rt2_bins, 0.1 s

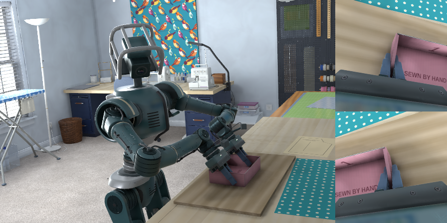R 487 -109 33, 63 -1 -77, -2 -100 0, 7. L 483 98 34, 65 -1 -76, -1 -100 1, 6. Base. Camera 994 -1512 639, -47 86 -21, 88 47 -8

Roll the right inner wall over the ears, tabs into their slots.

0 128 128 128 128 128 128 239 128 128 128 128 128 128 255 128 128 128
